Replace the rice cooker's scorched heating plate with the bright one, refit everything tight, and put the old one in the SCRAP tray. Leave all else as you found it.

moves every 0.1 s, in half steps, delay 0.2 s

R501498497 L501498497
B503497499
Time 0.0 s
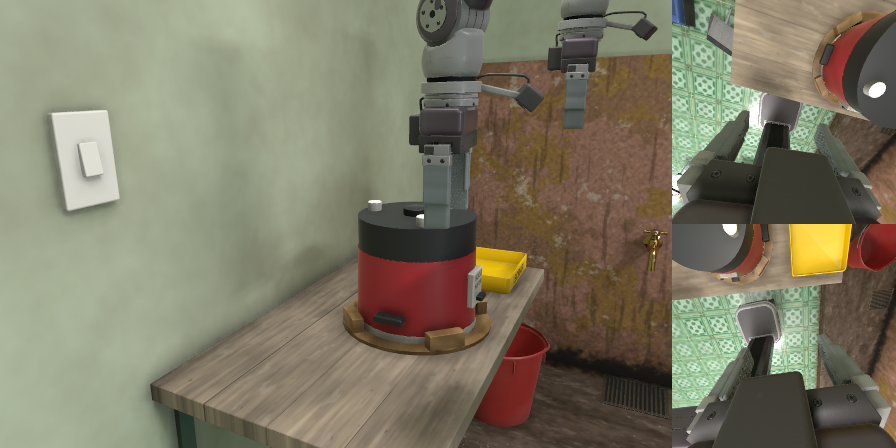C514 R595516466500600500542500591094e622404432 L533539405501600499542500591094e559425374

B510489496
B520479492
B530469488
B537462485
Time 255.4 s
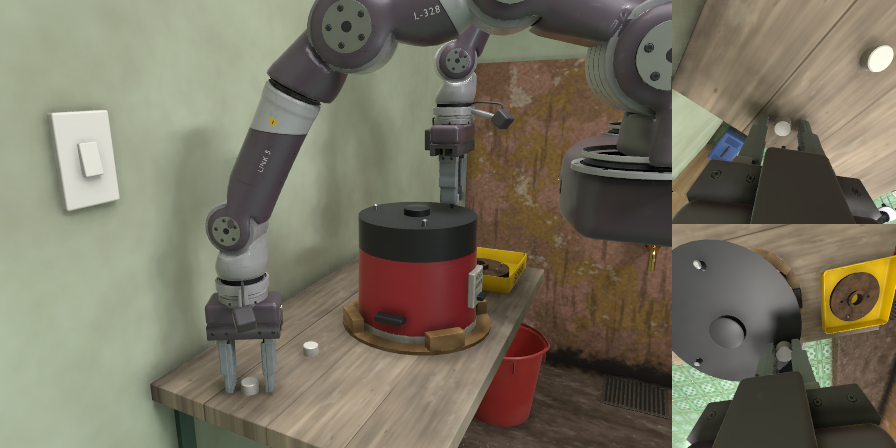C514 R547547472500600500550500586023e584431468 L467599408501600500600499501043e505483399

L503496501500500500460
L503496501500500500460
L502498499500500500468
L502498499
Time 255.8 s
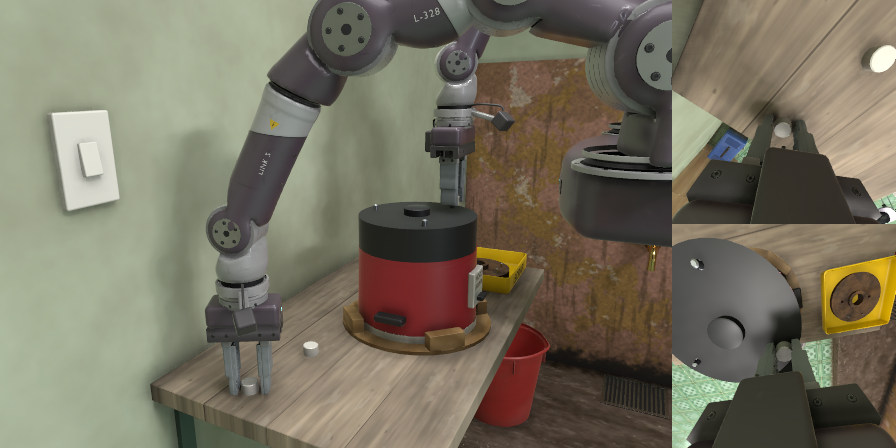C514 R547548472500600500550500586023e584431468 L467599408501600500600499501023e505483399

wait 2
R503504501
R503508501
R503510501
R503512501
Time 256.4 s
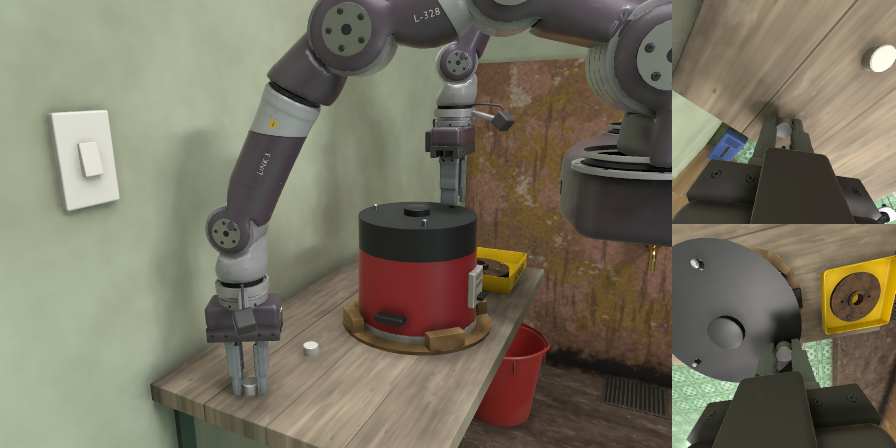C514 R547548472500600500550500586023e584432468 L467599408501600500600499501023e505484399

R503514501
R503518501
R503518501
hold
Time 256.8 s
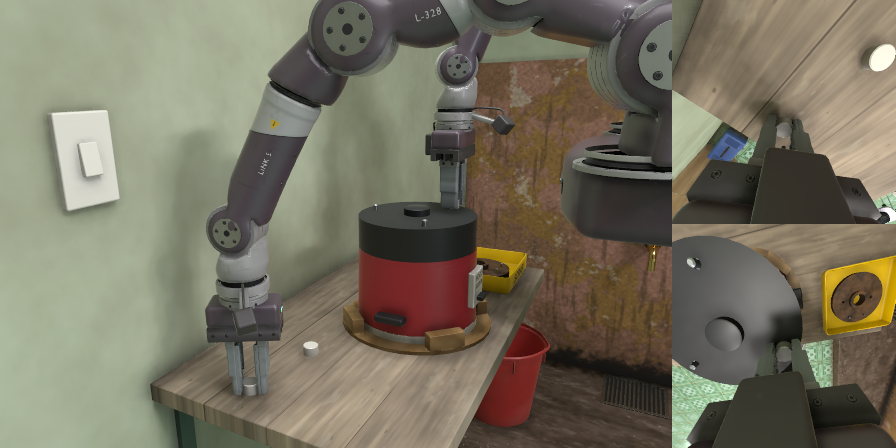C514 R547549472500600500550500586023e582432468 L467599408501600500600499501023e505484399

R503510501
R503504501
R503502501
hold
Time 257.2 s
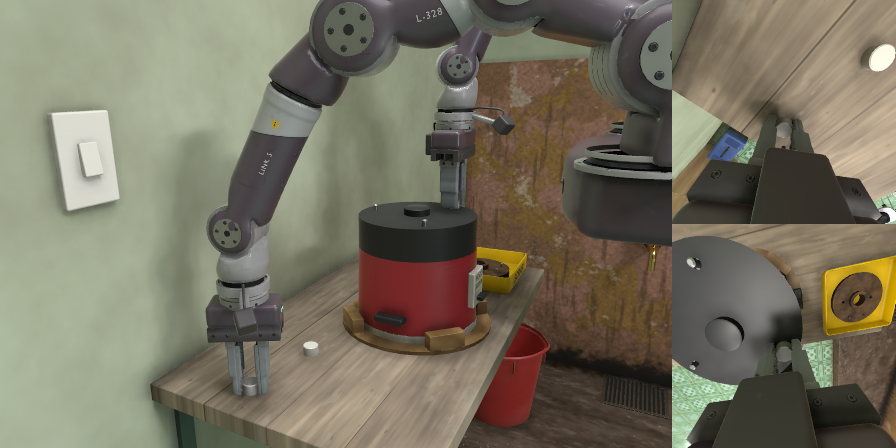C514 R547549472500600500550500586023e583432468 L467599408501600500600499501023e505484399

hold
R503498501
R503494501
hold
hold
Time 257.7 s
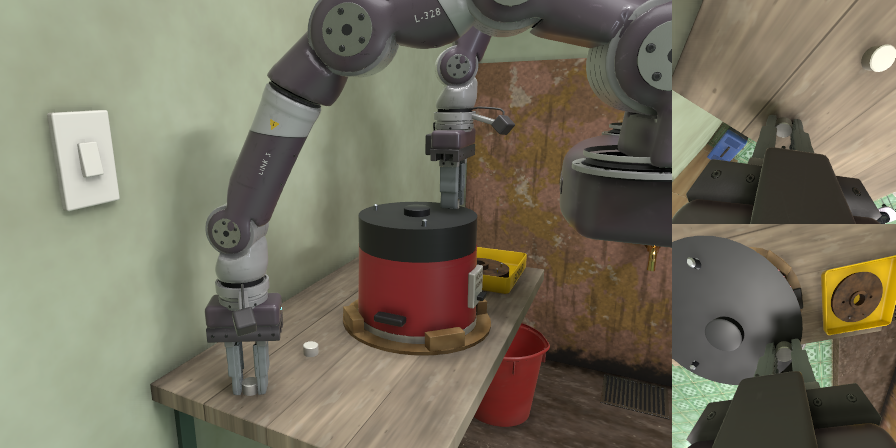C514 R547549472500600500550500586023e583432468 L467599408501600500600499501023e505484399

R503494501500500500519
hold
L503498501
hold
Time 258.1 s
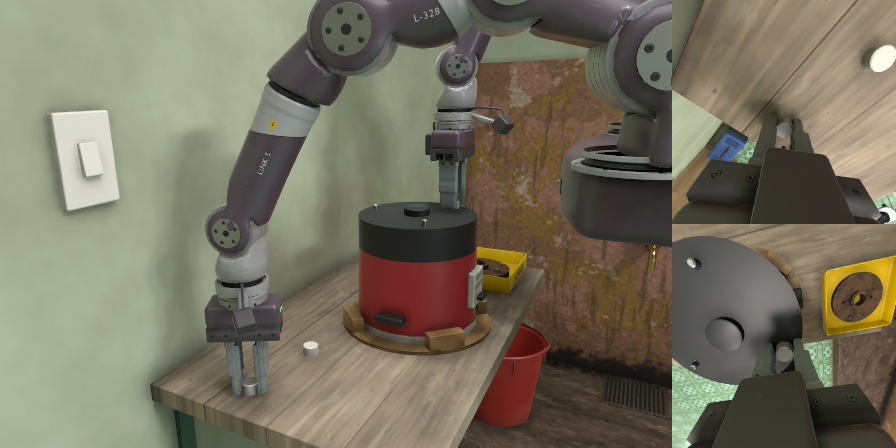C514 R547549472500600500550500586042e583432468 L467599408501600500600499501023e505483399

R503496501 L503494501
R503480501 L503474501
R505464503500500500508 L506450506501498502500
R511452515 L520422521500496500500
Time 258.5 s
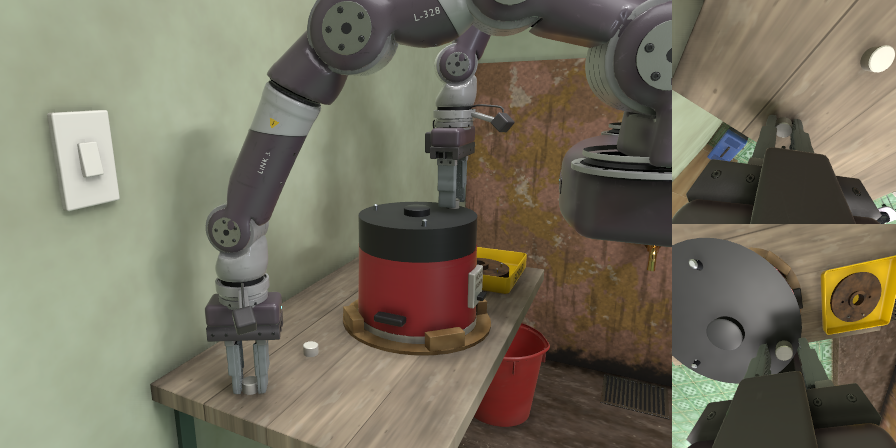C514 R547547472500600500550500586042e584431468 L467597408501600500600499501023e505482399

R518446534500500500515 L532404538500494500500
R526446561 L544398557499494498500
R536450583500500500513 L555402570499492498500
R542454596 L562410581499492498500
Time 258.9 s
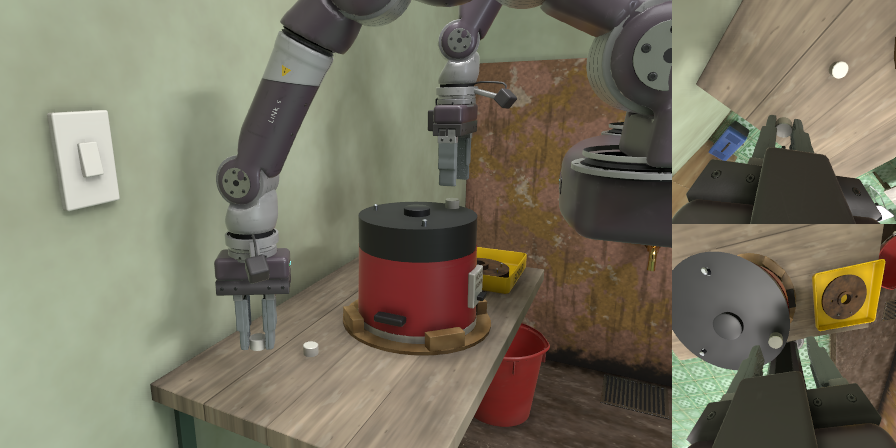C514 R550537479500600500550500586062e593425470 L472579415499600500600501505023e512465403

R543458599500500500511 L564416584501492497500
R541468592 L567422587501492497500
R535476581502500499508 L570428591501492497500
R527488563 L571432593501490497500
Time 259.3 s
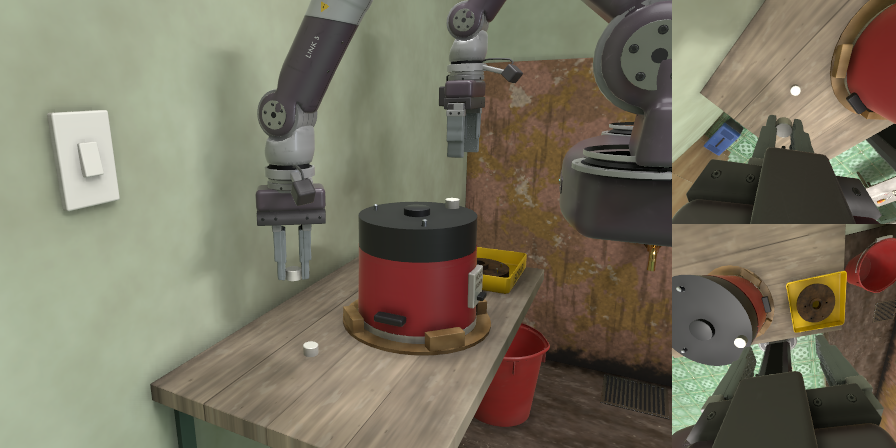C514 R558529497499600499550502586086e601422475 L483563430499600500599501510023e521453409

R518496542 L571436593501490497500
R511500522 L573440594501492497500
L573444594501492497500
L570450591501490497500
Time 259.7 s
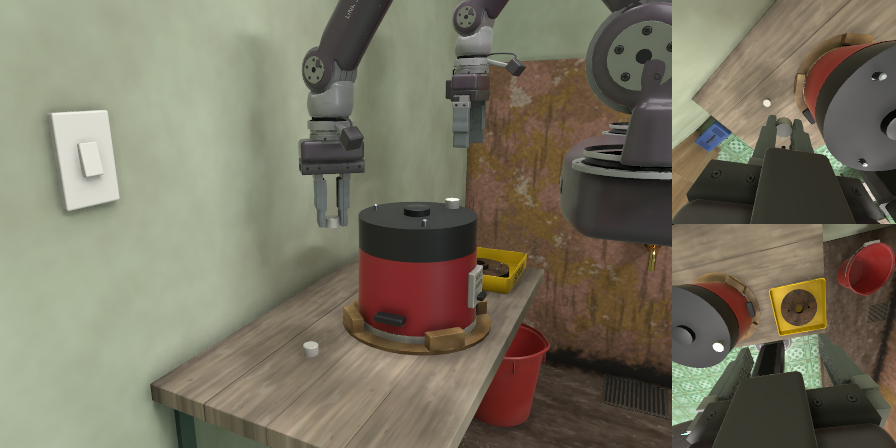C514 R563527509499600499550501586094e604421479 L500548452499600500598501517023e537441418

L563456582501490497500
L551470565501492497500
L536484545502492499500
L520494523
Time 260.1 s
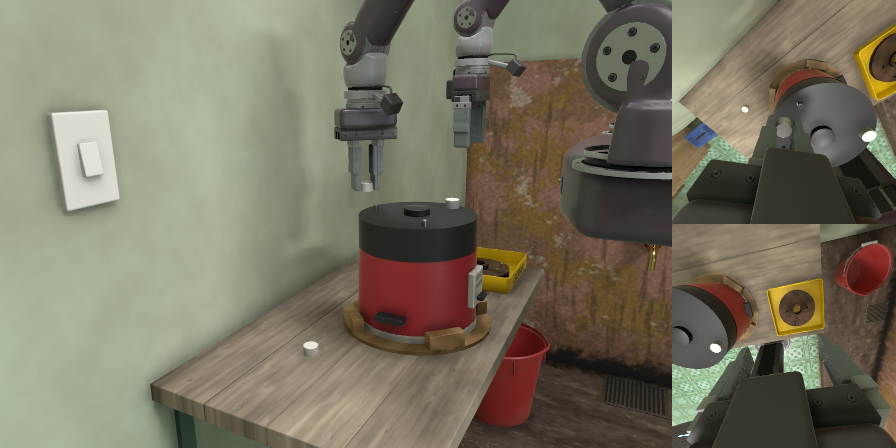C514 R563527509499600500550500586094e604421479 L513539468500600500597500524023e545439424

hold
hold
hold
hold
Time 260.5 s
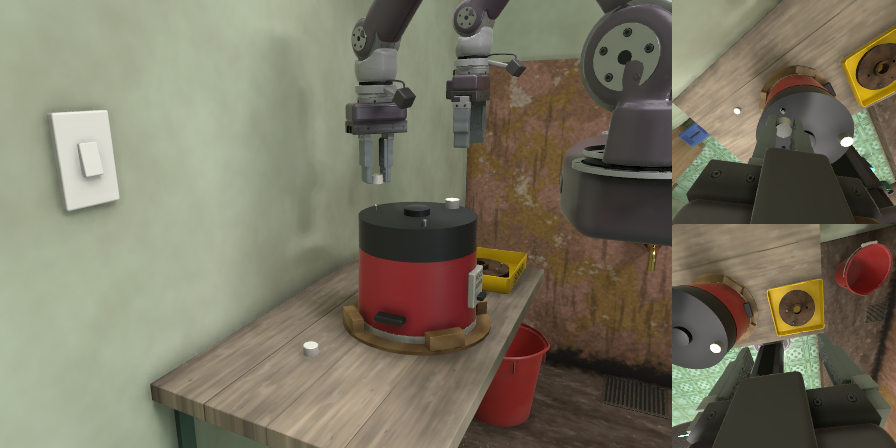C514 R563527509499600500550500586094e604422479 L515539471500600500597500526023e547439426

hold
R501498496 L499498496
hold
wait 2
L501518497
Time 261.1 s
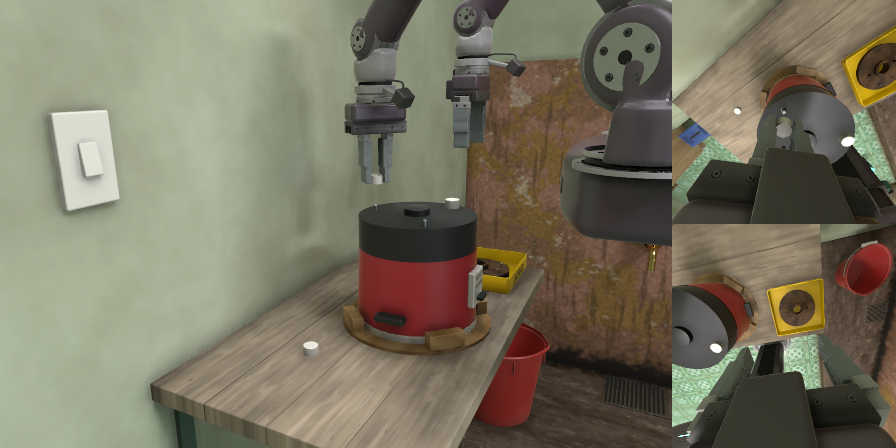C514 R563527508499600500550500586094e604421479 L515539471500600500597500526023e547439425

L501538497
L499542498
L499536498500500500500
L501526497
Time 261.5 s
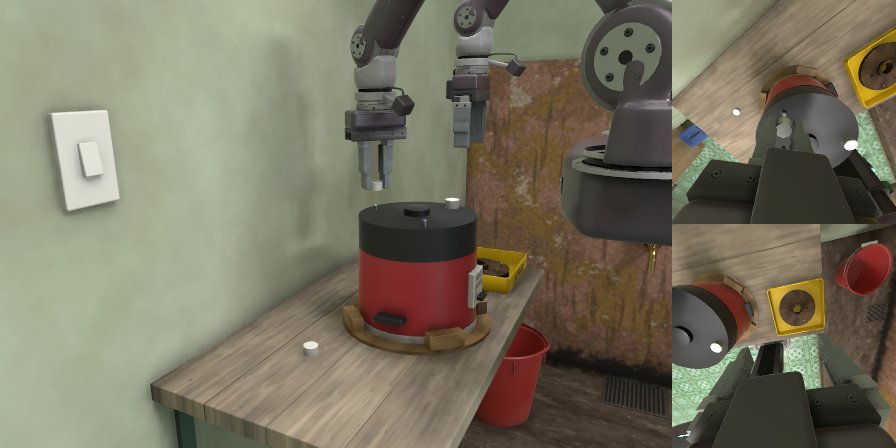C514 R563527508499600500550500586094e604421479 L515544471500600500597500526023e545442427

R501498497 L502516499
L503508497
L501506497
hold
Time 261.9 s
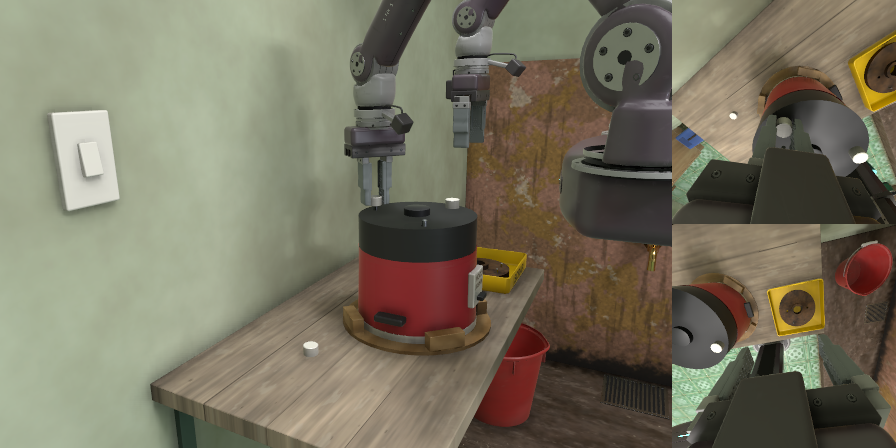C514 R563527508499600500550500586094e604421479 L515548471500600500597500526023e544444429

hold
L501500497
L501506497
L501510497
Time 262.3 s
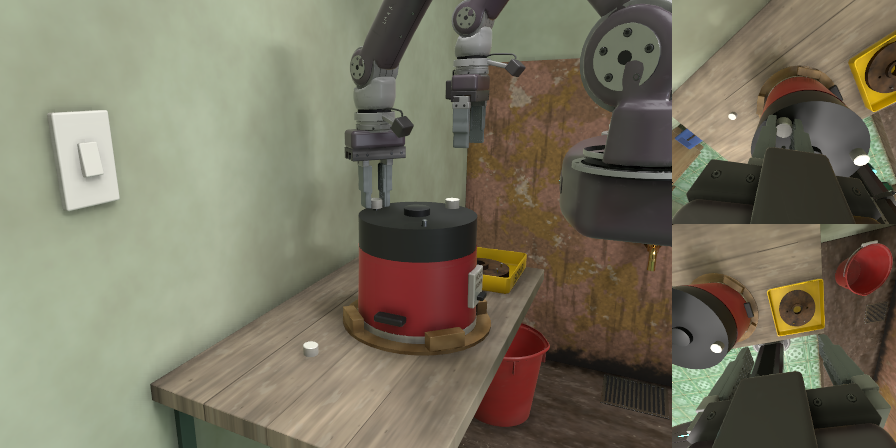C514 R563527509499600500550500586094e604421479 L515549471500600500597500526023e544445429

L499510498
L501516497
L501520497
hold
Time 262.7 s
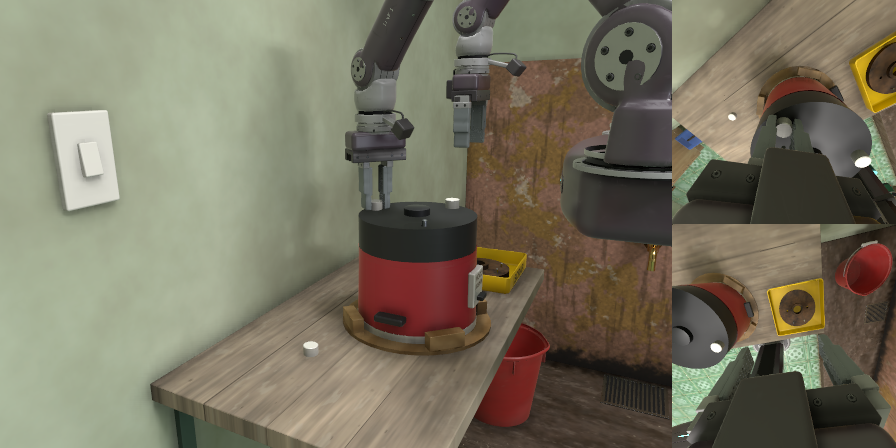C514 R563527508499600500550500586094e604421479 L515550471500600500597500526023e544445430

hold
L499512496
L499506496
L499504496
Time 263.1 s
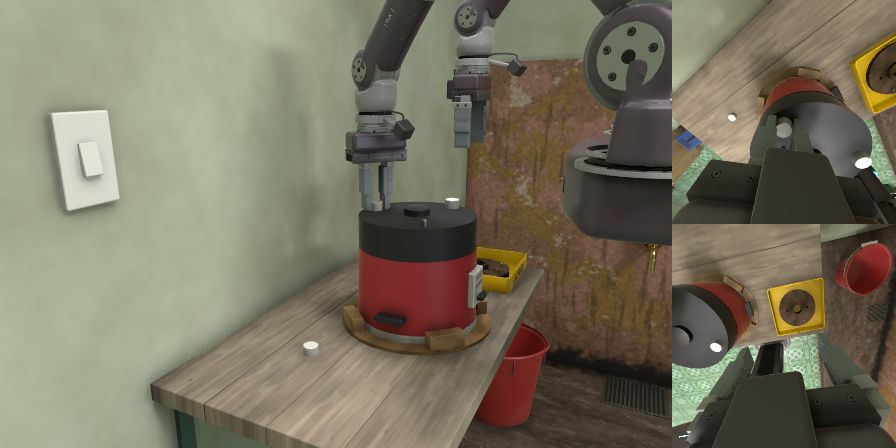C514 R563527508499600500550500586094e604422479 L515550471500600500597500526023e544445430

hold
hold
L499498498
L499496498
L499494498
